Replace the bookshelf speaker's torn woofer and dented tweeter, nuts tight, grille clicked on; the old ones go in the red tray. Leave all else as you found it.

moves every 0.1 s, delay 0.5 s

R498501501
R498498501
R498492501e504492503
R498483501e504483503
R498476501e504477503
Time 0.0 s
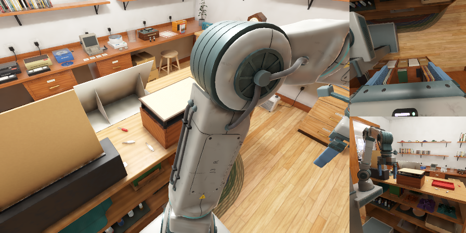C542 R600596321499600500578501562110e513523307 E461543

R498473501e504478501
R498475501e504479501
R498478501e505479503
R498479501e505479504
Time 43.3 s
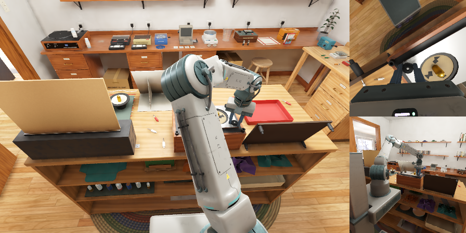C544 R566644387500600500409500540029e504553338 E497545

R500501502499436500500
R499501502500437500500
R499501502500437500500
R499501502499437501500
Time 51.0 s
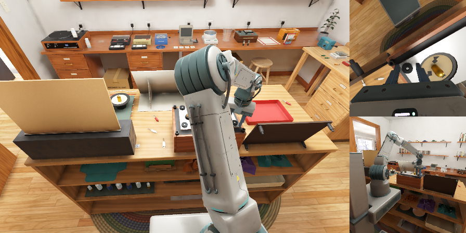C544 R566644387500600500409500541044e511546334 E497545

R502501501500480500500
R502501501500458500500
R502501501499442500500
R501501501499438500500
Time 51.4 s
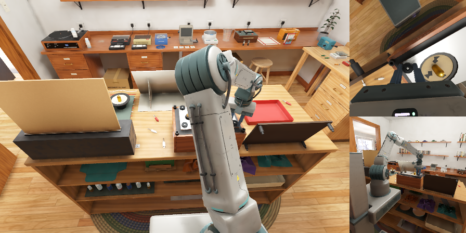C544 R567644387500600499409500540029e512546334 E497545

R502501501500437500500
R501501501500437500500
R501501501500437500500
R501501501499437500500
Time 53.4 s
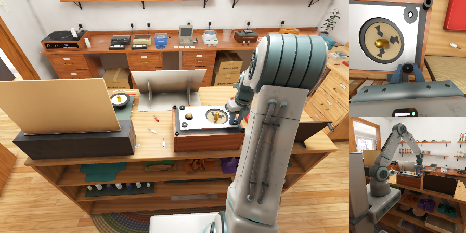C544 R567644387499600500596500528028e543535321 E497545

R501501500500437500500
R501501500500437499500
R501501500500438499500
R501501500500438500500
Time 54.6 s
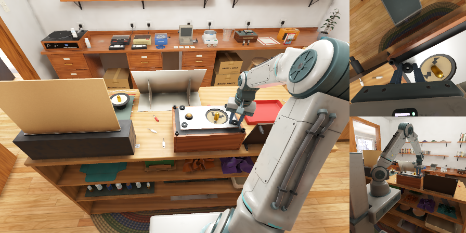C544 R567644387500600500404500527028e561536316 E497545

hold
R501502502499500500500
R500502502499509500500e502498495
R500502502500531500500
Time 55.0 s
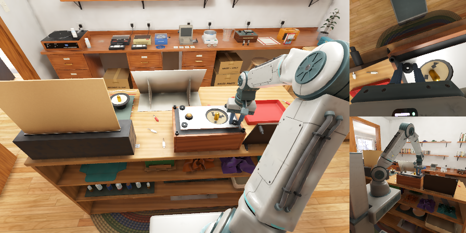C544 R567644387500600500402500518028e564537316 E497545

R501502501500552500500
R500502502500562500500
R500502502500563501500
R500501501500563501500
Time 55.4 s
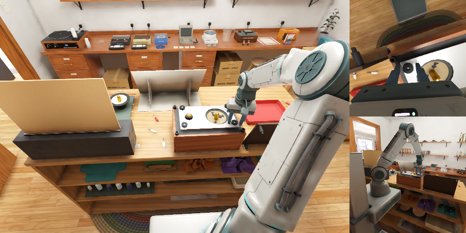C544 R567643387500600500402500519042e564537316 E497545

R502501501500563500500
R501501501500563500500
R501502502500563500500
R501502501500563501500
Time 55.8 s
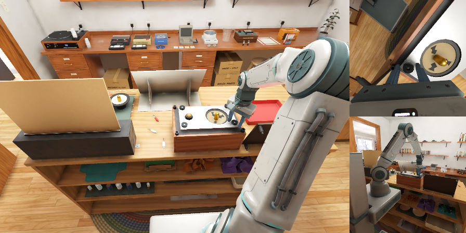C544 R567644387500600500437500577042e560536317 E497545

R501502502500563501500
R501501502500563500500
R501501502500562500500
R500501501500562500500
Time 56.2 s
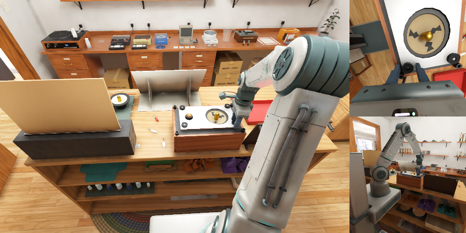C544 R567644387500600500518500598042e554535318 E497545

R501502501500563501500
R501502501500563501500
R501502501500563501500
R501502501500563500500
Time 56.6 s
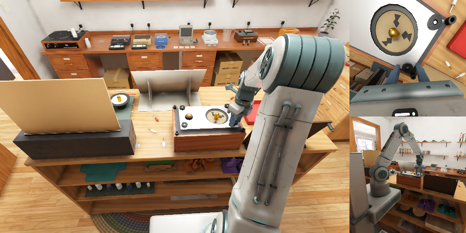C544 R567644387500600500587500549042e548535320 E497545

R501502501500563500500
R501502501500563500500
R501502501500563501500
R501501502500562501500
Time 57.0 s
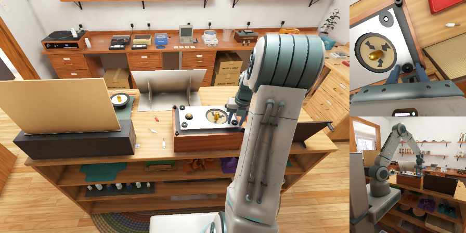C544 R567644387500600500594500466042e542535322 E497545

R501501502500562500500
R501502502500563500500
R501502501500563500500
R502502501500563500500
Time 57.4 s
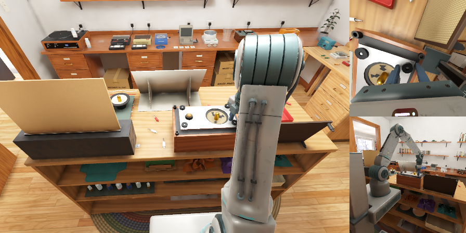C544 R567644387500600500534499406042e536535324 E497545

R501502501500563500500
R501502501500563500500
R501501502501563500500
R501501502501563500500
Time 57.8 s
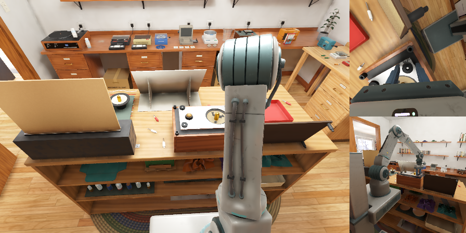C544 R567644387500600499451499413042e530537326 E497545

R501502501500554500500
R501502501500531500500
R501502501500511500500
hold
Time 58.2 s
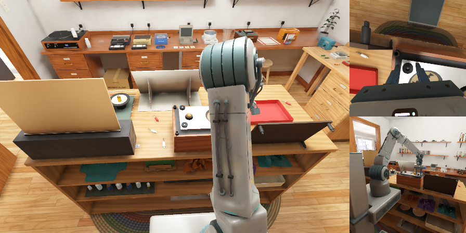C544 R567644387500600499402500481042e523540329 E497545

hold
hold
hold
R502502502
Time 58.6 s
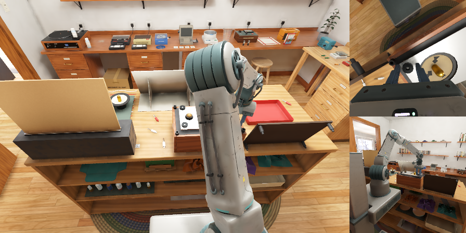C544 R567644387500600500409500540042e516543332 E497545

hold
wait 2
R501501501500500500460
R501501501500500500460
R502501501499500500471
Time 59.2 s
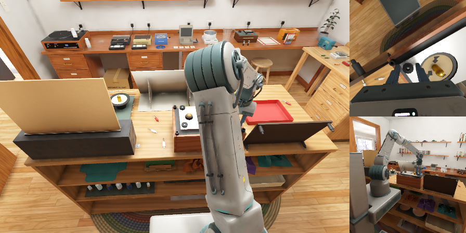C544 R567644387500600500409500541042e516543332 E497545

hold
R502501501500498500500
R502501501500480499500
R502501501500457499500
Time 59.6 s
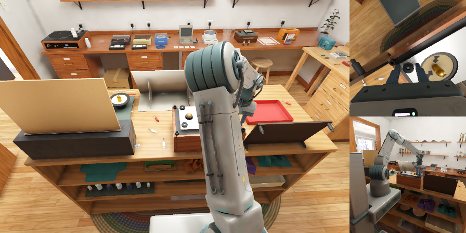C544 R567644387500600500409500541029e516543332 E497545

R502501501500442500500
R502501501499438500500
R502501501499437499500
R502501501500437499500
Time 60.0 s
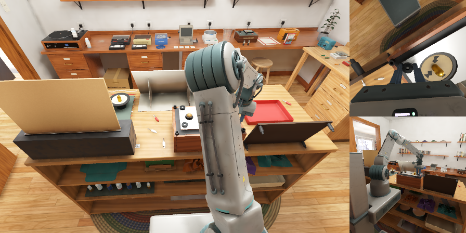C544 R567644387500600500408500540029e517543332 E497545

R502501501500437500500
R502501501500437500500
R502501501500437499500
R502501501500437499500
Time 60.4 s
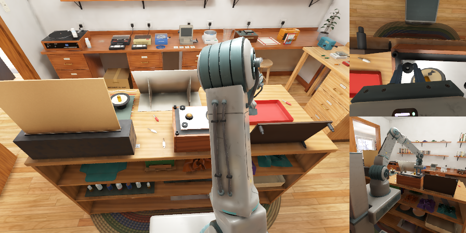C544 R567644387500600500404500473029e523540329 E497545

R502501501500437499500
R502501501500437500500
R502501501499437500500
R502501501499437499500
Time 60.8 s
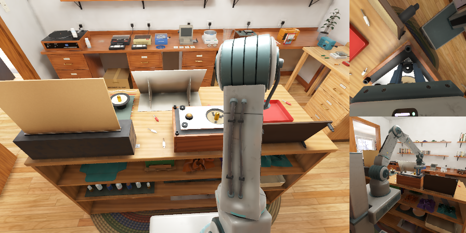C544 R567644387500600500459500409029e530537326 E497545

R502501501500437499500
R502500501500437499500
R502500501499437499500
R502500501499437499500
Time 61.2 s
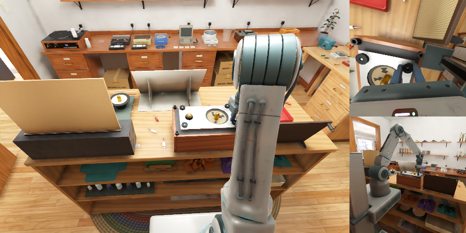C544 R567643387500600500543500410029e537535324 E497545

R502500501499437499500
R502500501500437499500
R502500500500437499500
R502500501500437499500
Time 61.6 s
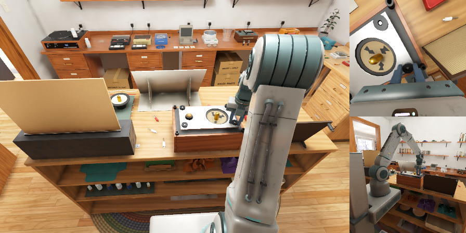C544 R567643387500600500597500475029e543535322 E497545

R502500500500437499500
R502500500500437499500
R502500500500437499500
R502500500500437500500
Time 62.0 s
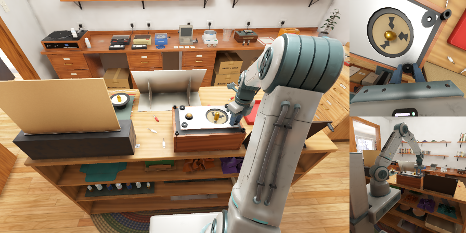C544 R567643387499600499582501557029e549535320 E497545

R502500500500437500500
R502500500500437500500
R501500500500437500500
R501500500500439500500
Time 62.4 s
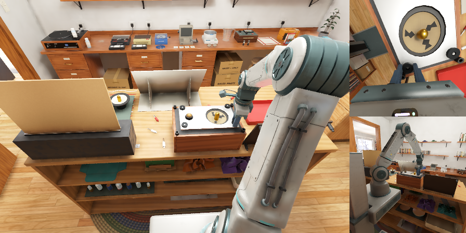C544 R567643387500600499509501600029e555535318 E497545

R501501501500457500500
R501500501500480500500e509499491
hold
R501500501
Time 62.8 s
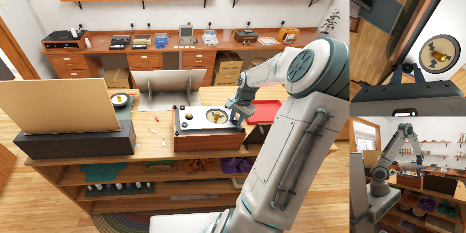C544 R567643387500600499430501571029e561536316 E497545

hold
hold
hold
R501494500499503500500
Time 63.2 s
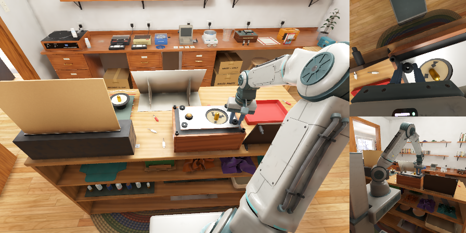C544 R567642387500600500402500519029e566537315 E497545

R501488500499507500500
R500489499500518500500
R498495498500529500500
R497500497500542500500
R497501496500551500500
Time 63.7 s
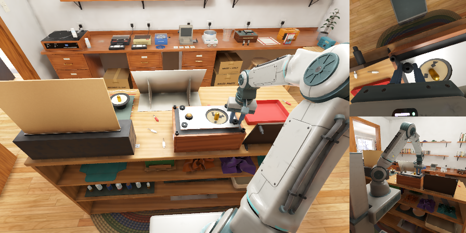C544 R567642387500600500402500519029e567537314 E497545

R497502495500556501500
R497501494500558501500
R497501495500559500500
R496501495500559500500
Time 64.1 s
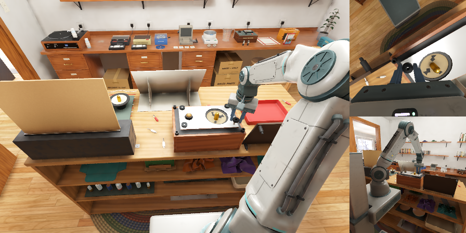C544 R567638386500600500411500546029e564535313 E497545

R496501495500558500500
R497501494500558501500
R498502494500559501500
R498502495499559501500
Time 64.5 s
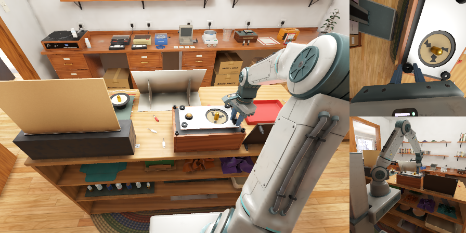C544 R565638383500600500469500595029e557533312 E497545

R497502495499557500500
R497501495500554500500
R498502496500545500500
R499505498500534501500
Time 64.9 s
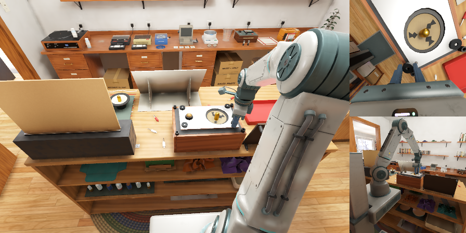C544 R564638380500600500548500588029e551531311 E497545

R500516499500520501500
R500525500500510500500
R500528500
R501524502
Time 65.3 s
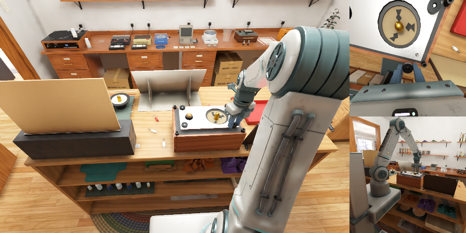C544 R562638378500600500595500530029e546529311 E497545

R501516501500500500500
hold
hold
R501502501500500500513
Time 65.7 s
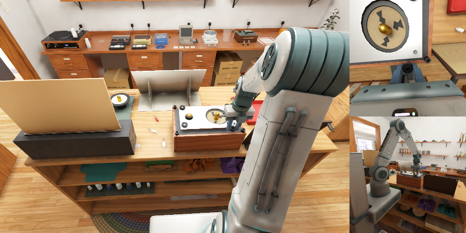C544 R561644377500600500600500505029e545530313 E497545

hold
hold
hold
hold
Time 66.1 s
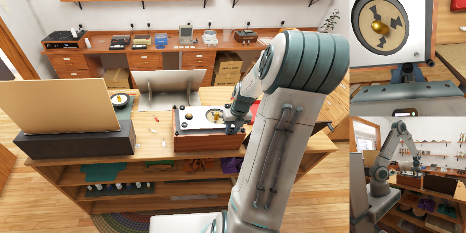C544 R561649377500600500600500504029e545532317 E497545

hold
R501487502
R501473502500502500500
R501468504500507500500
R501475507500515500500
R502486514500529501500
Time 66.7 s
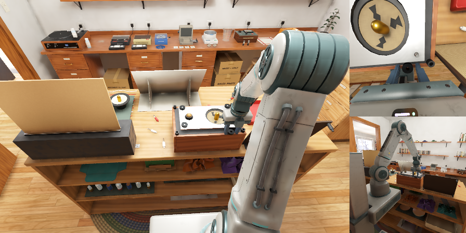C544 R562649377500600500600500504042e545532316 E497545

R502494519500542501500
R503499522500553501500
R503499526500560500500
R503499526500563500500
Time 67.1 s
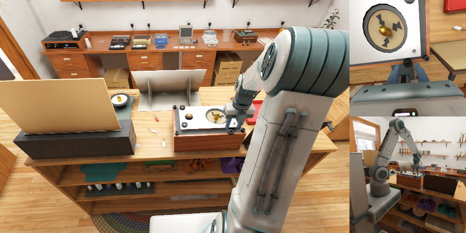C544 R562639378500600500600500498042e544530312 E497545

R503499527500564500500
R504500526500564501500
R504500526500564501500
R504499526500563500500
